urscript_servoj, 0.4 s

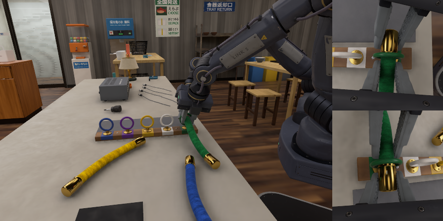R joints -35 63 -1 63 23 49 67, 510 240 52, -4 61 -79, 73 56 39, 27. L joints 37 16 25 110 -6 32 109, 480 278 59, 39 -28 -88, -80 -58 -17, 23. Torso joints 357. Camera 184 909 341, 49 -80 -33, -86 -52 -2
servoj([-0.6112, 1.0991, -0.0221, 1.0930, 0.4033, 0.8477, 1.1646]) # right
rq_move(192) # right
servoj([0.6373, 0.2797, 0.4290, 1.9186, -0.1016, 0.5658, 1.9087]) # left
rq_move(201) # left
set_torso([0.357])

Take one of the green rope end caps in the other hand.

servoj([-0.6115, 1.0993, -0.0218, 1.0933, 0.4026, 0.8490, 1.1635]) # right
rq_move(254) # right
servoj([0.6382, 0.2756, 0.4309, 1.9236, -0.0998, 0.5577, 1.9062]) # left
rq_move(130) # left
